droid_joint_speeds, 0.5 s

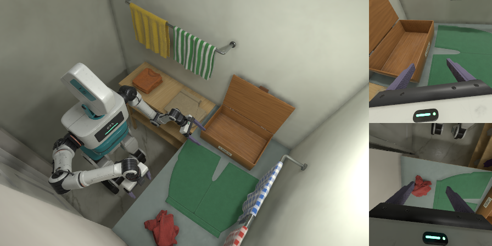R joints 127 24 -103 73 -62 99 -133, 512 -147 1164, 8 0 -100, -1 100 0, 107. L joints 28 14 4 121 0 -103 14, 559 364 996, 70 25 -67, 33 -94 0, 107. Torso joints 356. Base. Camera 823 -282 2303, -27 43 -86, 80 60 5

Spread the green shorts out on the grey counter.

[-0.25, -0.05, -0.16, 0.25, -0.38, -0.62, 0.21, 0.28, -0.21, 0.03, 0.14, 0.12, 0.22, -0.05, -0.13, 0.29, 0.000, 0.000, 0.000, 0.000]
